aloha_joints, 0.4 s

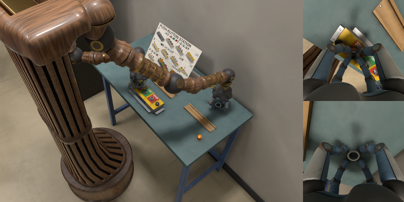R joints 47 46 -59 44 39 -75 10, 717 -559 18, 0 0 -100, 94 -34 0, 56, tips 0 -38 179, 38 0 179, 0 38 179, -38 0 179. L joints 3 5 -53 103 4 -105 -137, 407 -106 77, 0 0 -100, 99 -14 0, 35, tips 0 27 178, 27 1 178, 0 -27 178, -27 1 178. Torso joints 638. Base. Camera -389 -1063 1458, 43 45 -78, 73 -68 1
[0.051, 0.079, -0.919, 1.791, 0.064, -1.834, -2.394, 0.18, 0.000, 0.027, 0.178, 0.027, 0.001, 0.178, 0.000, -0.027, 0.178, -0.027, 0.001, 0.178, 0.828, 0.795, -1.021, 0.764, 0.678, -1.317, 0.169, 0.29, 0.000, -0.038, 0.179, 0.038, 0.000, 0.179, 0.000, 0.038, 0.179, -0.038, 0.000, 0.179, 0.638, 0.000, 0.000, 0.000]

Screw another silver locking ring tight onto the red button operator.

[0.049, 0.083, -0.921, 1.788, 0.067, -1.835, -2.408, 0.19, 0.000, 0.030, 0.178, 0.029, 0.002, 0.178, 0.000, -0.028, 0.178, -0.028, 0.001, 0.178, 0.825, 0.801, -1.034, 0.750, 0.692, -1.307, 0.177, 0.22, 0.000, -0.029, 0.179, 0.031, 0.000, 0.179, 0.000, 0.031, 0.179, -0.031, 0.000, 0.179, 0.637, 0.000, 0.000, 0.000]
